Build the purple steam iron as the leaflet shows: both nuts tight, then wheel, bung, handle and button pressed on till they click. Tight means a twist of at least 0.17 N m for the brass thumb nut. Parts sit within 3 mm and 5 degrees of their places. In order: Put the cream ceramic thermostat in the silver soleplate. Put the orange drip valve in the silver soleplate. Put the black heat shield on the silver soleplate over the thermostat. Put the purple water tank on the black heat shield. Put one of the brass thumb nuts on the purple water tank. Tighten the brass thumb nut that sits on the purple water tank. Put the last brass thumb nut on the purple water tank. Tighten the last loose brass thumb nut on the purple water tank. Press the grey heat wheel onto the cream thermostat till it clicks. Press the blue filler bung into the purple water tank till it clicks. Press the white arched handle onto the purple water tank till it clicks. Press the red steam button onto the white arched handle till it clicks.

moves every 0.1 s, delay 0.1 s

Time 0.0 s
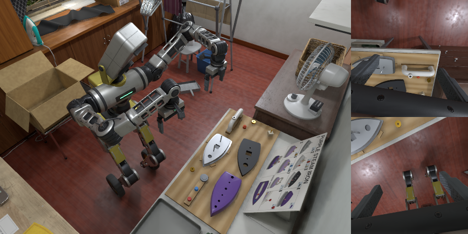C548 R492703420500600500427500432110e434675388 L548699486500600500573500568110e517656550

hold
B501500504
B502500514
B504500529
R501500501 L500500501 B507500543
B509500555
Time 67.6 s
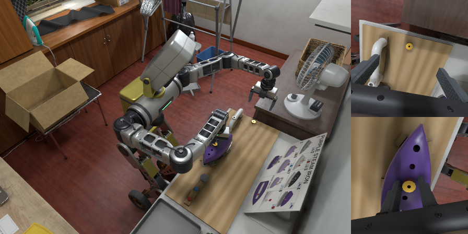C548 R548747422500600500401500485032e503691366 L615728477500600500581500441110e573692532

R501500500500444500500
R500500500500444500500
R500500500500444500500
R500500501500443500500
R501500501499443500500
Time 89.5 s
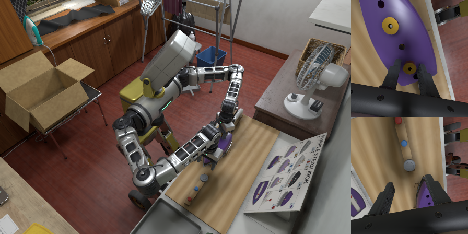C548 R531728383500600500419500559060e473685342 L559746438500600500449500586033e580696507

L500500500499487500500
hold
hold
L500500500500512500483
L500500500500525500500
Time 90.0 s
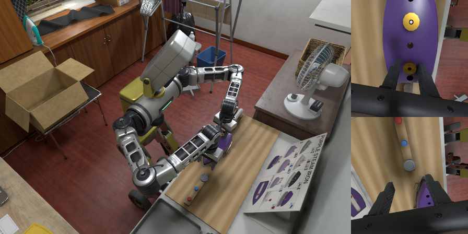C548 R531728383500600500419500559060e473685342 L559746438500600500434500575027e580696507

L500500500500541500500e500498500
L500500500500554500500
L500500500500560500491
L500500500500561500500
L500500500500560500500
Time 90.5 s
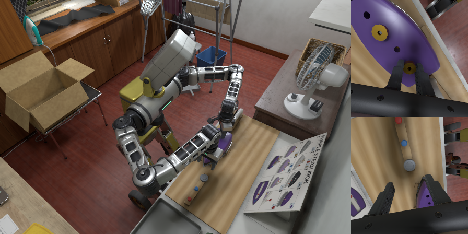C548 R531728383500600500419500559060e473685342 L559746438500600500515500599022e580697507

L500500500500560499500e501499499
L500500500500561499500
L500500500500561500500
L500500500500561500500
L500500500500561500500e501498499
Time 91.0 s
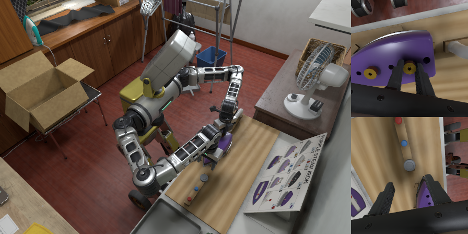C548 R531728383500600500419500559060e473685342 L559746438500600500595500530022e580697507

L500500500500561500500
L500500500500561499500
L500500500500561499500
L500500500500561500500
L500500500500560500500e500498499
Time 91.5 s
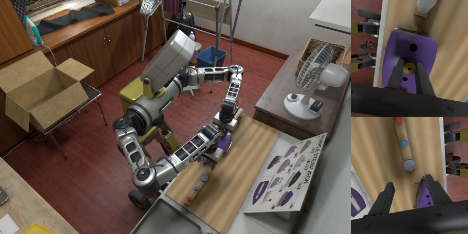C548 R531728383500600500419500559060e473685342 L559746438500600500568500427022e580698507

L500500500500560500500
L500500500500561500500
L500500500500561500500
L500500500500561500500
L500500500500561500500e500497499
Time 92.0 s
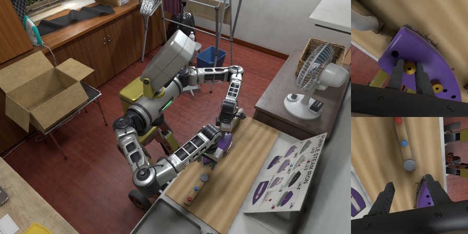C548 R531728383500600500419500559060e473685342 L559746438500600500465500406022e580698507

L500500500500561500500
L500500500500561500500
L500500500500561500500
L500500500500557500500
L500500500500536500500
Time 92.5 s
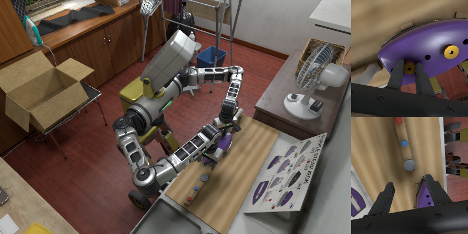C548 R531728383500600500419500559060e473685342 L559746438500600500400500491022e580698507

hold
L500500500500502500500
hold
hold
L500500500500488500514
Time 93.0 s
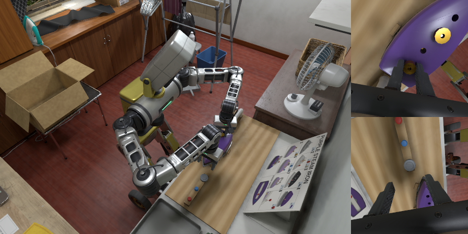C548 R531728383500600500419500559060e473685342 L559746438500600500401500512022e580699507

L500500500500474500510e500498500
L500500500500459500500
L500500500500447500500
L500500500500441500500e500498500
L500500500500439500500
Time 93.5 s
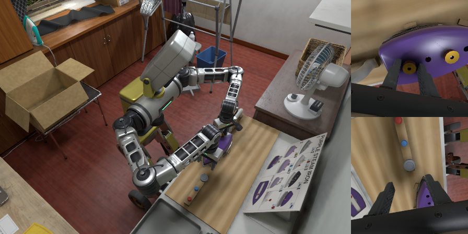C548 R531728383500600500419500559060e473685342 L559746438500600500421500439032e580698507

L500500500500439500500
L500500500500439500500
L500500500500440500500e500497500
L500500500500440500500
L500500501500439500500
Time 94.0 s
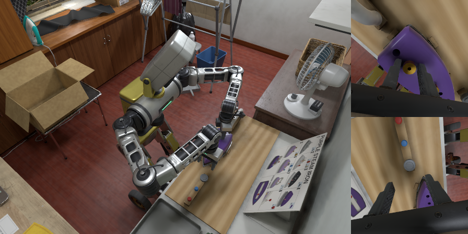C548 R531728383500600500419500559060e473685342 L559746438500600500520500402032e580697507

L500500501500439500500
L500500500500439500500e501496500
L500500500500439500500
L500500500500440500500
L500500500500440500500
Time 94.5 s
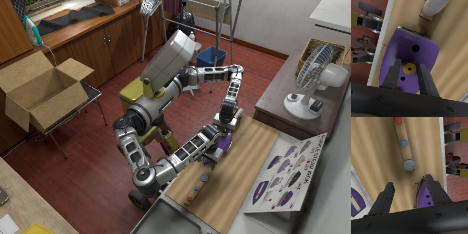C548 R531728383500600500419500559060e473685342 L559746438500600500597500476032e580697507

L500500500500439501500
L500500500500439501500e501498500
L500500500500439500500
L500500499500439500500
L499500500500440500500
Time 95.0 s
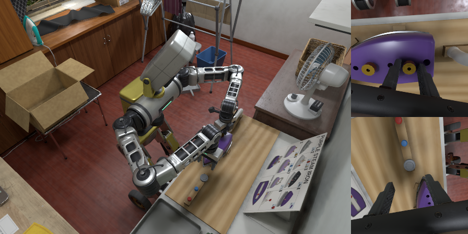C548 R531728383500600500419500559060e473685342 L559746438500600500564500577032e580697507

L500500500500440500500e501498500
L500500500500439500500
L500500500500439500500
Re500501500 L500500500500440500500e500498501
L500500500500444500500
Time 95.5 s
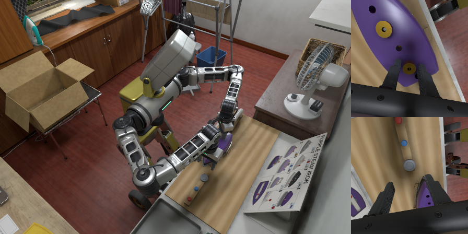C548 R531728383500600500419500559060e473685342 L559746438500600500460500592032e580696507

L500500499499464500500
L500500500499486500500
L500500500
hold
L500500500500502500484
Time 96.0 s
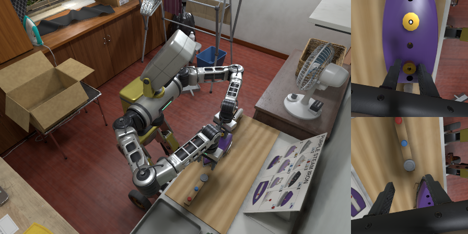C548 R531728383500600500419500559060e473685342 L559746438500600500432500574032e580696507

L500500500500512500500
L500500500500525500500
L500500500500541500500
L500500500500553500500e500499499
L500500500501559500493
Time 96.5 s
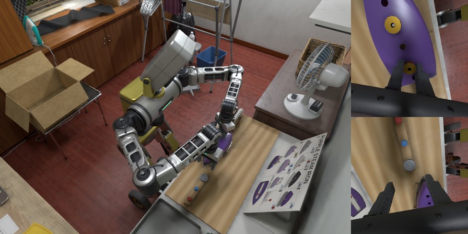C548 R531728383500600500419500559060e473685342 L559746438500600500482500598022e580696507

L500500500500561500500
L500500500500561500500
L500500500500561500500e501500499
L500500500500561500500
L500500500500561500500
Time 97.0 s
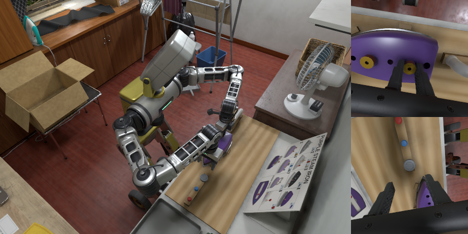C548 R531728383500600500419500559060e473685342 L559746438499600500581500559021e580697507

L500500500500561500500e500499498
L500500500500560499500
L500500500500560500500
L500500500500561500500
L500500500500561500500e500500499
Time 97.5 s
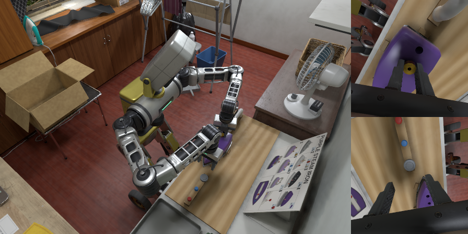C548 R531728383500600500419500559060e473685342 L559746438500600500588500453021e580698507

L500500500500561500500
L500500500500561500500
L499500500500561500500
L499500500500561500500e500499499
L499500500500561500500
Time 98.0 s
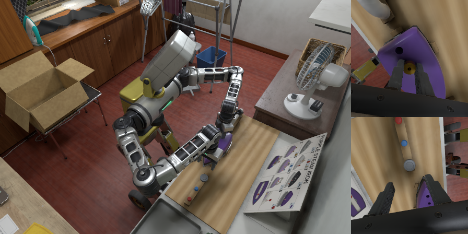C548 R531728383500600500419500559060e473685342 L559746438500600500497500400021e580698507

L499500500500561500500
L500500500500561500500
L500500500500561500500e500498500
L500500500500560500500
L500500500500560500500
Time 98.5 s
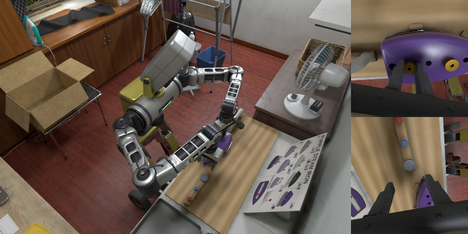C548 R531728383500600500419500559060e473685342 L559746438500600500409500459021e580698507

L500500500500557500500
L500500500500536500500
L500500500500514500500
hold
hold
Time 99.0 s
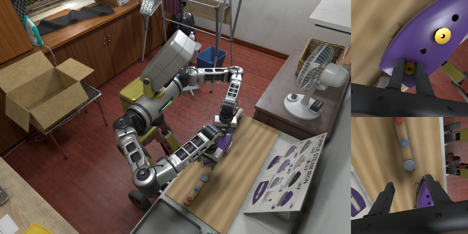C548 R531728383500600500419500559060e473685342 L559746438500600500401500513021e580699507

L500500500500488500514
L500500500500474500511e500497500
L500500500500458500500
L500500500500447500500
L500500500500441500500
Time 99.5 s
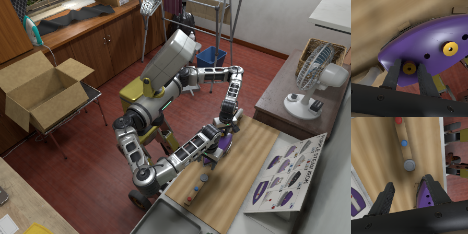C548 R531728383500600500419500559060e473685342 L559746438500600500409500458032e580698507

Re500501500 L500500500500439500500e500498501
L500500500500439500500
L500500500500439500500
L500500500500439500500
L500500500500440500500e500498500
